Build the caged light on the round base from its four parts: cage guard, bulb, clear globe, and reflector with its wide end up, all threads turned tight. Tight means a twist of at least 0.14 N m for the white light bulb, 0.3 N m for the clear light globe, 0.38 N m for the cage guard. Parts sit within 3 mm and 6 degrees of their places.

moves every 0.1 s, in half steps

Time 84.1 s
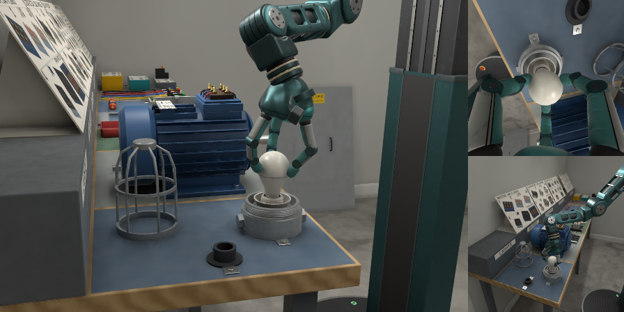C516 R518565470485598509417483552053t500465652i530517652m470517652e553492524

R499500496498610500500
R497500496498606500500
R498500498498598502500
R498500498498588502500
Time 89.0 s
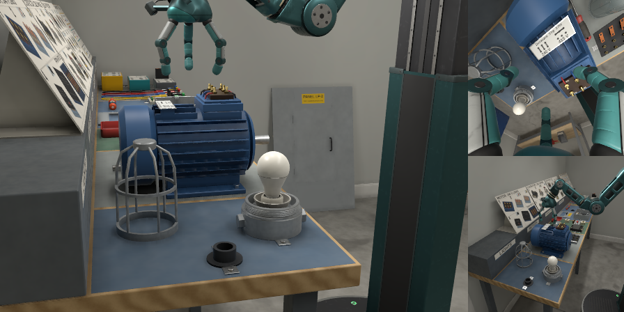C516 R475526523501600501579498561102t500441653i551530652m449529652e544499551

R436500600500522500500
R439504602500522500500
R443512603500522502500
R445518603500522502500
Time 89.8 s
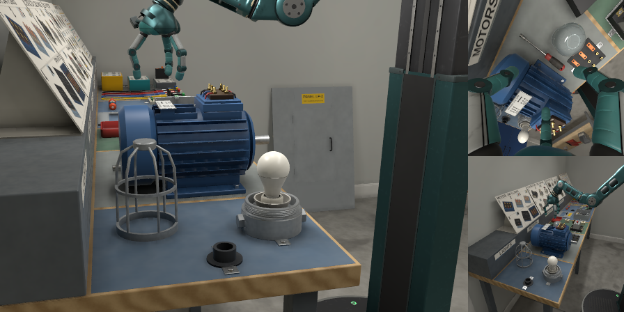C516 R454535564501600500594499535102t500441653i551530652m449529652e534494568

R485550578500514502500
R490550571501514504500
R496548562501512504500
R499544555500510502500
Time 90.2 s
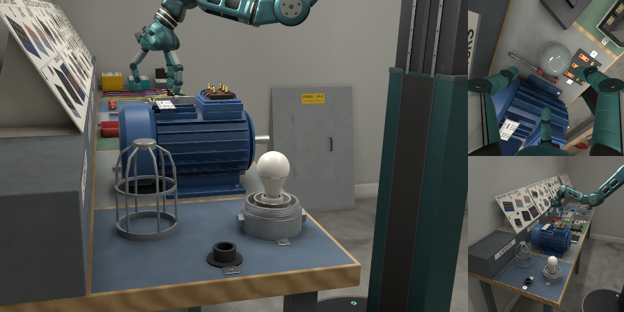C516 R452545578500600500596500527102t500441653i551530652m449529652e534494574

R500536541500508502500
R500528531500506502500
R501516516500504500500
R502506508
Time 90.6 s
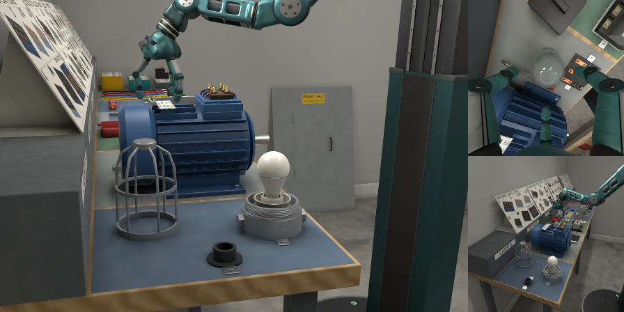C516 R452550584500600499597500523102t500441653i551530652m449529652e535494577

R500500502
hold
R500500500
hold
R500504500
R498516502
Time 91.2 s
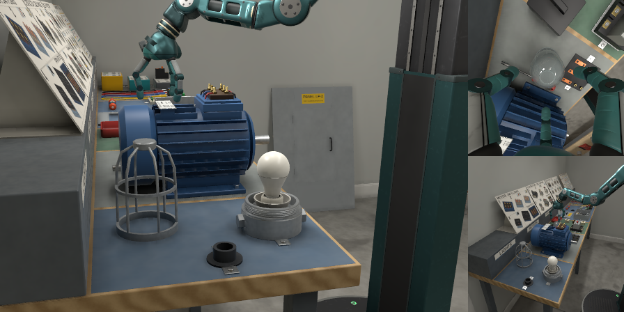C516 R452551584500600500597500523102t500441653i551530652m449529652e535494577

R497532505
R497546505
R498556502
R498560500
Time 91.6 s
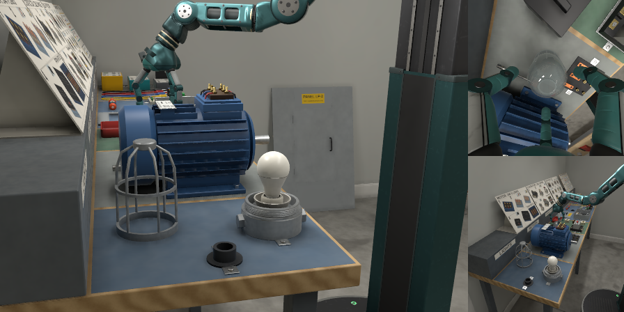C516 R452559585500600500597500523102t500441653i551530652m449529652e533492577

R498558500
R500548502
R502540502
R500524502
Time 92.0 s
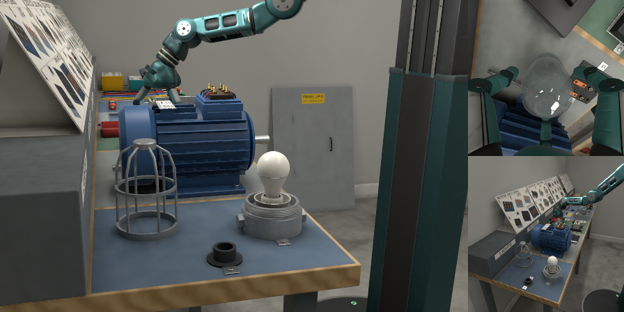C516 R452570585500600499597500523102t500441653i551530652m449529652e530489578

R500512500
hold
hold
hold
Rt500506499i495497500m505497500
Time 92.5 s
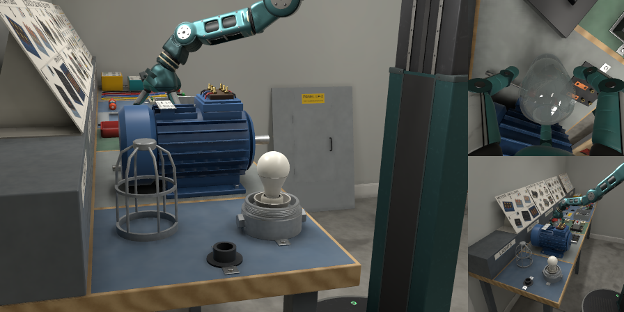C516 R452571585500600500597500523102t500441653i551530652m449529652e529489578

R500500502500498500500t500512499i490494500m510494500
Rt500512500i489494500m511494500
R500498502t500511500i489494500m511494500
Rt500501500i497498500m503498500
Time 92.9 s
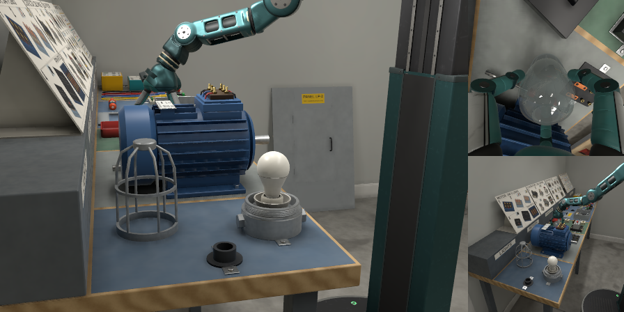C516 R452571585500600500597500523081t500452652i543525652m458524652e529489579

R500500500500498500500t500506499i492495499m509495499
Rt500511498i485491497m516491497
R500498500500498500500t500513498i483490497m518490497
R498486502500494500500
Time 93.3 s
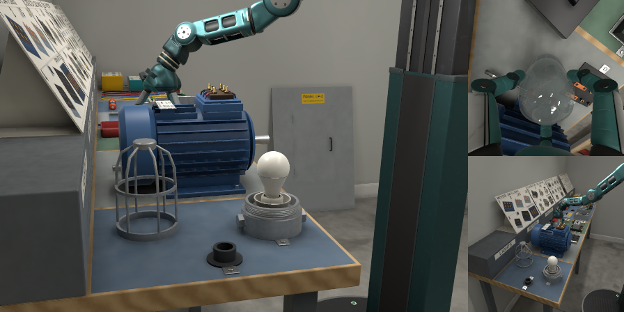C516 R452571585500600500597500525079t500452652i541524652m459524652e529489579

R498472502500490500500
R500448500500486502500
R503428493500482500500
R502408479500478500500
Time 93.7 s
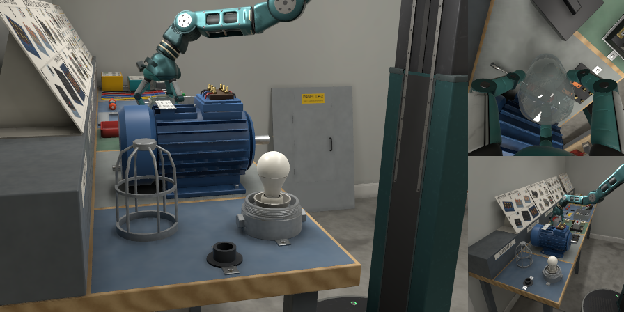C516 R452562585499600500594501534079t500453652i541524652m459524652e533492579

R501396465502474500500
R501392453502470500500
R501394445500468498500
R502396438500468498500
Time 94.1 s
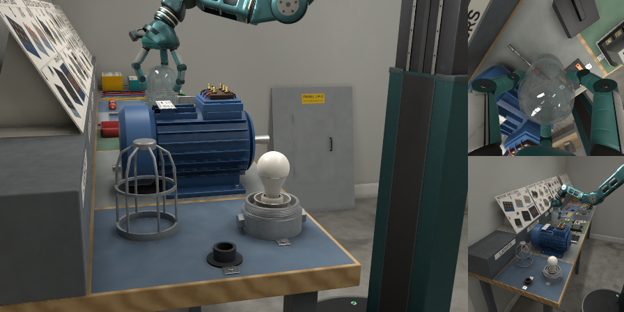C516 R452541577499600501585501552079t500453652i541524652m459524652e533492576

R503398432500466498500
R507404425500464498500
R512410418500462498500
R517420411500460498500
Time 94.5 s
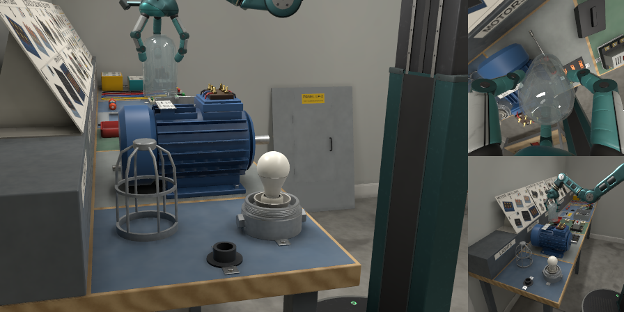C516 R454521562499600501570500571079t500453652i541524652m459524652e528488571

R524428404498460498500
R533442400498460498500
R541452398500460500500
R551466396500458500500
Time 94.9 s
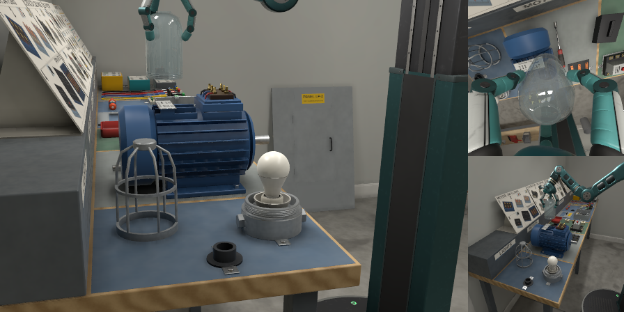C516 R460509542499600500547500588079t500453652i541524652m459524652e525486562

R557478397500458500500
R563490398500458498500
R566496401500460498500
R568504403500460498500
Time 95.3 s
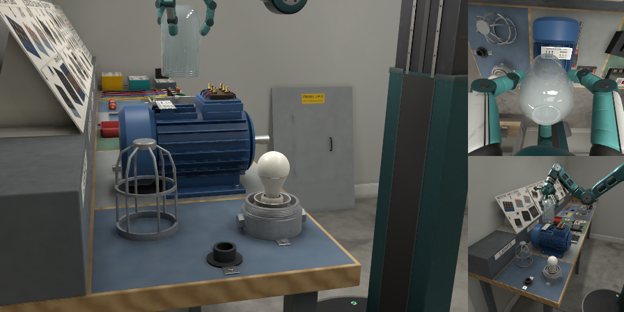C516 R471506524499600500522500597079t500453652i541524652m459524652e529487552

R571514404498460498500
R573522408498460498500
R572528412500460500500
R573536414500462500500
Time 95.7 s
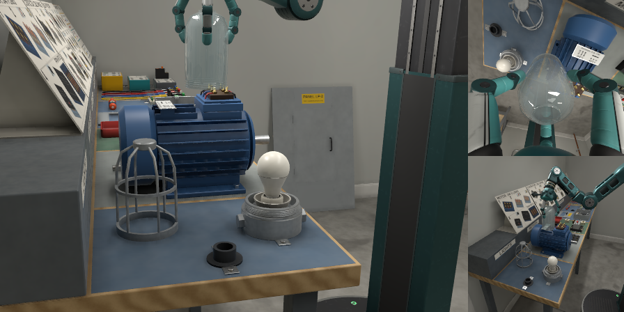C516 R488511503499600500490500600079t500453652i541524652m459524652e536490543

R573542416500462500500i484490497m516489496
R573544418500464498500
R573546418500466498500
R574548422500470500500
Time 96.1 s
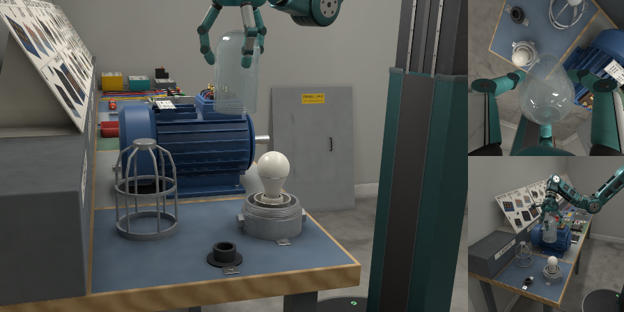C516 R503520485500600500465500594079t500453652i541524652m459524652e544493536

R571548427500472500500
R561540437500476500500i484490497m516489496
R547530450498480500500i484490497m516489496
R529518470498486500500i484490497m516489496
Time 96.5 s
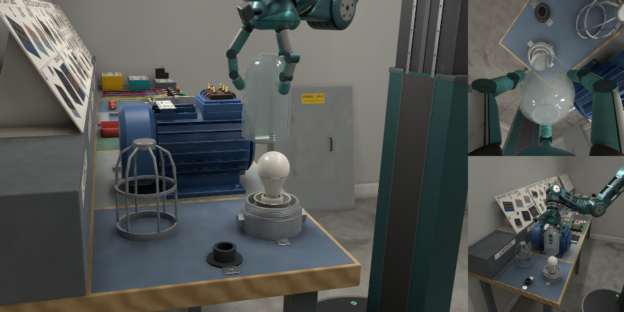C516 R514528473499600501450499587079t500453652i541524652m459524652e551495530

R515510485498490498500i484490497m516489496
R507504493500494498500i484490497m516489496
Ri484490497m516489496
Ri484490497m516489496
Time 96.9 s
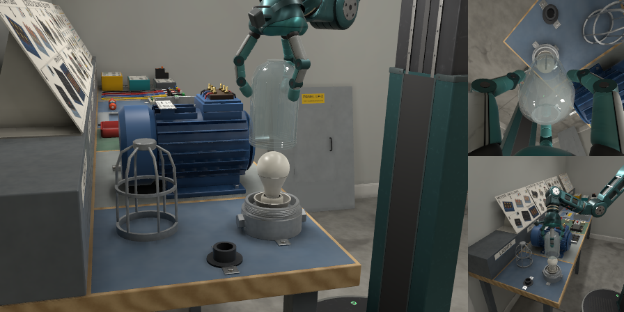C516 R518530470500600500445499583079t500453652i541524652m459524652e551494529

R500498500498500500500i484490497m516489496
Ri485489497m516489496
Ri485489497m516489496
R500502502500498500500i485489497m516489496
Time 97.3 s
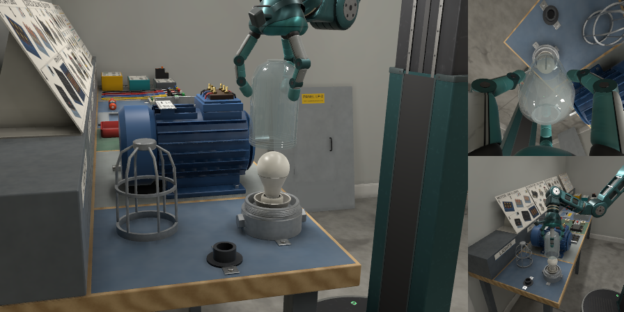C516 R518530470500600500445500583079t500453652i541524652m459524652e551495529

R500514502500490500500i485489497m516489496
R502530502500482500500i485489497m516489496
R500548502500472500500i485489497m516489496
R500560500502466500500i485489497m516489496
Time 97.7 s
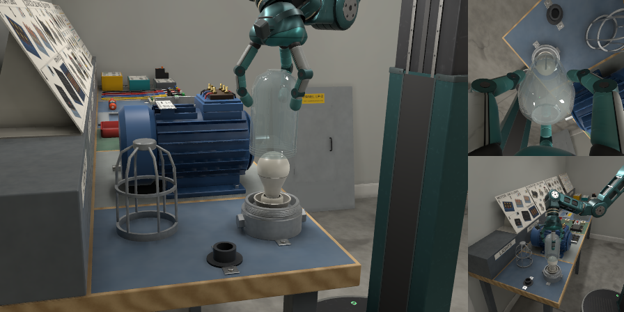C516 R518536470500600500435500576079t500453652i541524652m459524652e551495529

R500566500500462500500i485489497m516489496
R500568500500460500500i485489497m516489496
R500568502500460500500i485489497m516489496
R500562500500462500500i485489497m515489496
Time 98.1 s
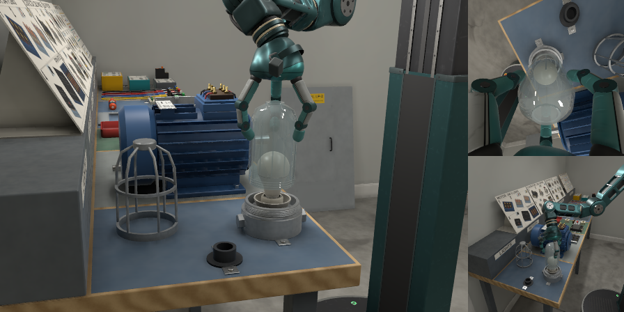C516 R518550470500600500417500555079t500453652i541524652m459524652e549492527

R500548500500468500500i485489497m515489496
R500534500500474500500i485489497m515489496
R500524500498484502500i485489497m515488497
R500518502i485489497m515488497
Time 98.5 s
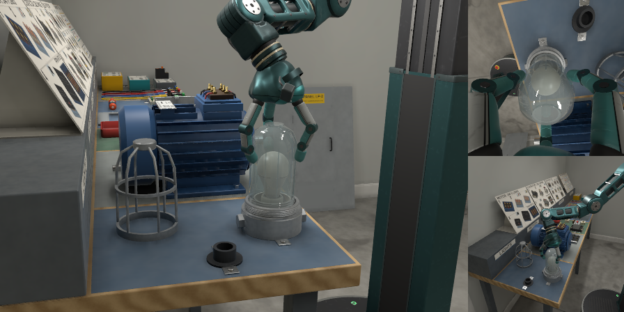C516 R518559470500600500408500539079t500453652i541524652m459524652e546488524

R500510500i485489497m515488497
R498504498500504500500i485489496m516488496
R498506498500518500500i485489496m516488496
R498506500500536500500i485489496m516488496
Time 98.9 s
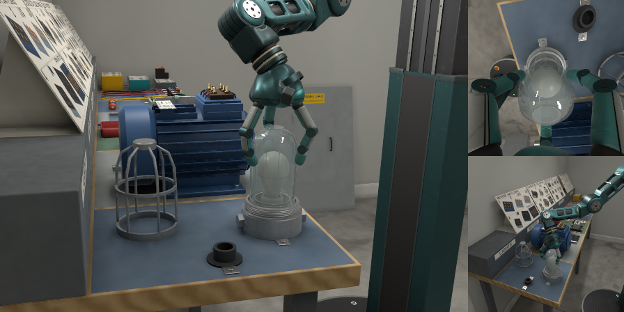C516 R518560470500600500409500542079t500453652i541524652m459524652e547488524

R498504500500560502500i486489497m516488496
R498506500500580502500i486489497m516488496
R498506500500590500500i486489497m516488497
R498504500498592500500i486489497m516488497
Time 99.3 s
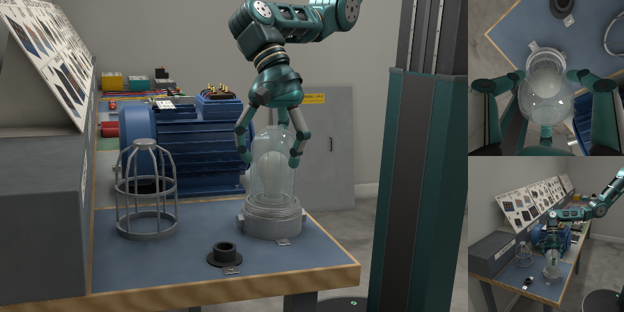C516 R518560470500600500441500581079t500453652i541524652m459524652e553497531

R498506500498592502500i486489497m516488496
R500506500500592502500i486489497m516488496
R500506500500592500500i486489497m516488496
R500506500500590500500i486489497m515488497
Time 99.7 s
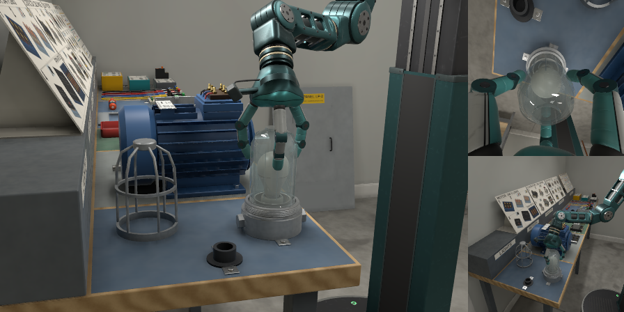C516 R518560470500600500501500600079t500453652i541524652m459524652e561503537

R500504500498578502500i485489497m515488497
R500504500500562502500i486489497m515487497
R500504500500536500500i486489497m515487497
Ri485489497m515487497
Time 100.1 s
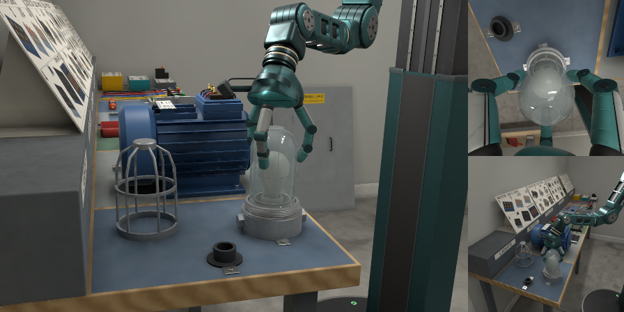C516 R518560470500600500542500591079t500453652i541524652m459524652e566505538

Ri485489497m515487497
Ri485489497m515487497
R500506500t500509499i489492498m512490498
Rt500503500i496497500m504497500
Rt500499500i501500500m499500500
R500506500504498499500t500499500m499501500
R500508500506496499500t500498500i501501500m499501500
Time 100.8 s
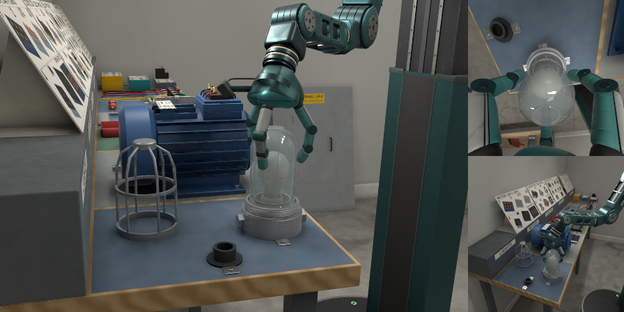C516 R518560470500600500543500590082t500451652i543525652m457525652e566505538

R500508498509494496500t500498500i502501500m498501500
R500508498515490493500t500495500i505503500m496502500
R499508496519484492500i504502500
R499508496519474492500
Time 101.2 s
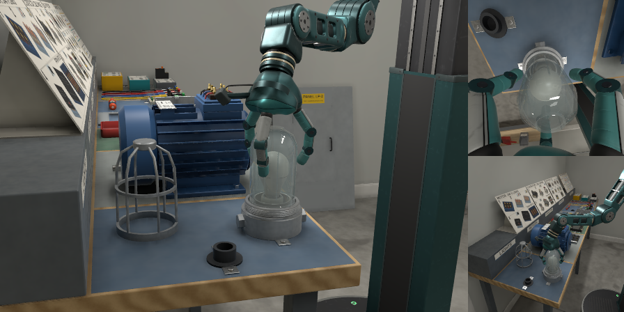C516 R518562470503599510536489593090t500447652i546527652m454527652e562501533

R500506498513444495500
R502502500506412499500
R502500502500394500500
R500498502500392500500
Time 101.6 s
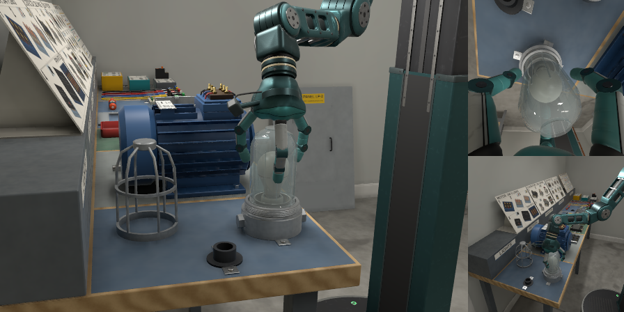C516 R518563470497599517483483597092t500446652i547527652m453527652e558498529

R500500502500392500500
R502500500500392500500
R500500500500392500500
R500500500502392500500
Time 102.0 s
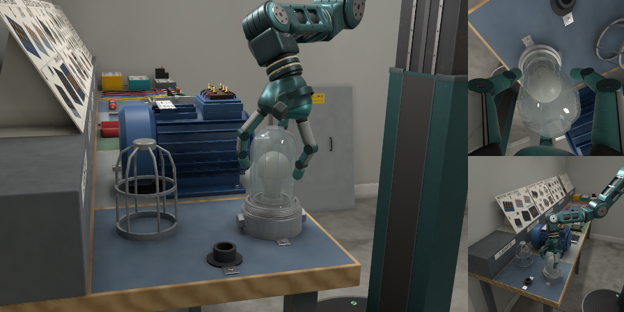C516 R518563470486598511426483565092t500446652i547527652m453527652e554493525

R500500502502392500500
R500500502502390498500
R500498502502390498500
R500498502502392500500
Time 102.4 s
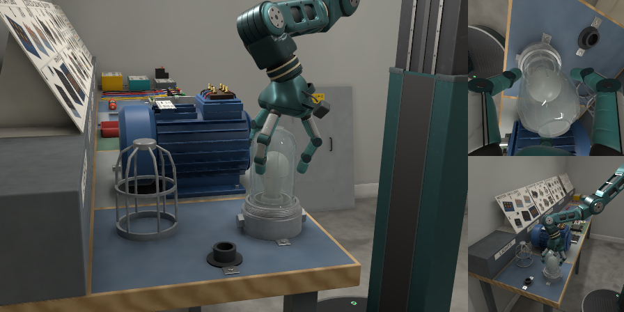C516 R518563470483599497403483485092t500446652i547527652m453527652e550487519

R500500502500392500500
R498500500500392500500
R500500500502392500500
R500498500502392500500
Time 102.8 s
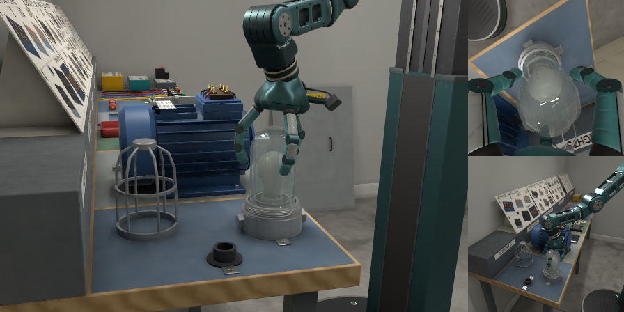C516 R518563470489599486440483422092t500446652i547527652m453527652e550484515

R498500500502392500500
R498500500500392502500
R498500500500392502500
R500500500502394502500
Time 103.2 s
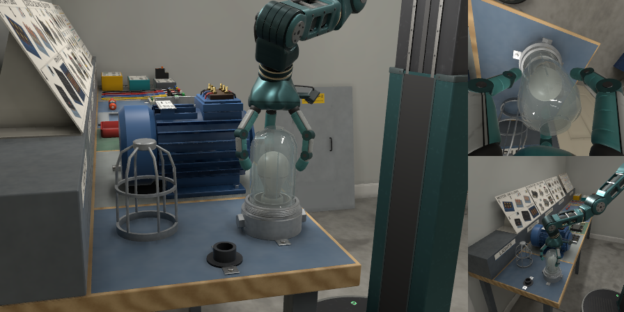C516 R517563470501599483512483402092t500446652i547527652m453527652e554487516

R500500500502412500500
R500500500500434500500
R500500500500464500500
hold
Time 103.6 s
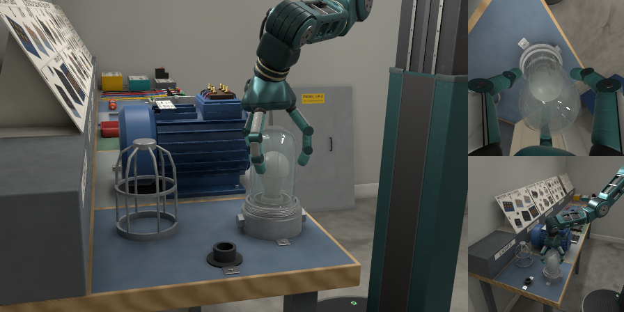C516 R518563470509599487557484419092t500446652i547527652m453527652e557490518

R500500500
hold
Rt500503500i498499500m503498500
R500500500500502500500t500509500i493496500m508496500
R500500500500504500500t500501500i498499500m502499500
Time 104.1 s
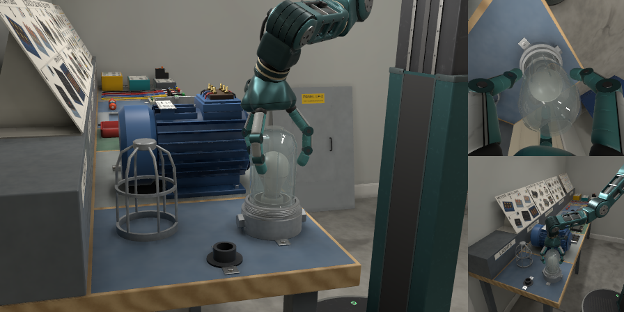C516 R518563470509599487557484419086t500449652i545526652m455526652e557490518

R500500500500506500500t500505500i493496500m506496500
R500500500500512500500t500509499i488493498m511494499
R500500500500528500500t500514498i483490497m516490497
R500500500498548500500
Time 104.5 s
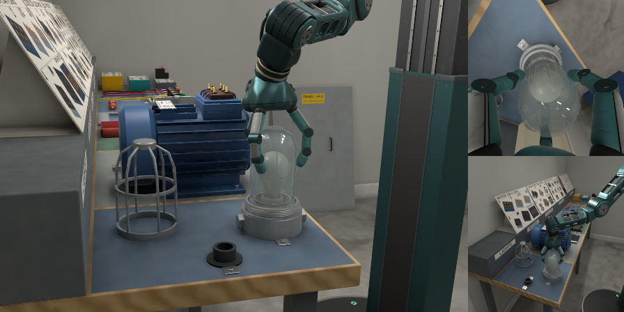C516 R518563470508599486548484414080t500452652i542524652m459524652e556489518

R502500500498574500500
R502500500500594500500i484491497
R502500498500604500500
R502500498498606500500
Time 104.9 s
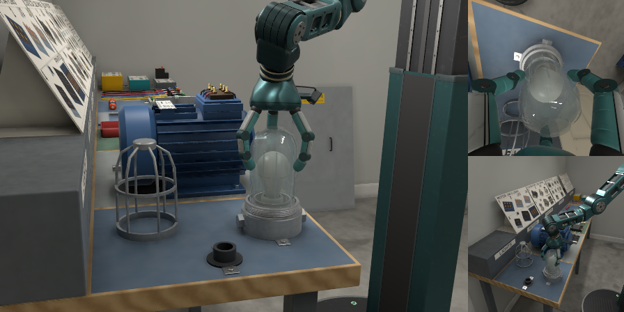C516 R518563471497599484490484402079t500452652i542524652m459524652e553485515

R502500498498606500500
R501500496498606498500
R501500496498606498500
R499500496498606500500
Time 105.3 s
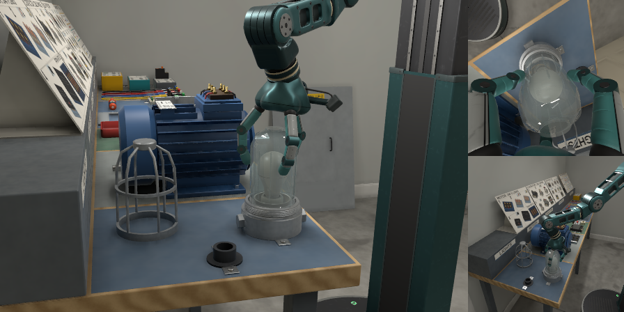C516 R518563470487599490426484435079t500452652i542524652m459524652e550484515

R499500496498606500500
R499500496498606500500
R497500495498606500500
R497500496498606500500
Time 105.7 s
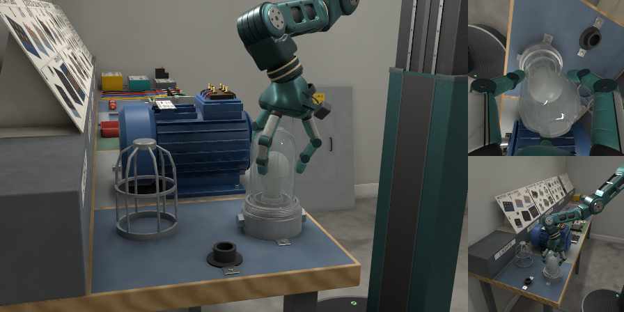C516 R518564470484599501401484503079t500452652i542524652m459524652e550488520

R497500496498606502500
R495500497498606502500
R495500497498606502500
R495500497498606502500
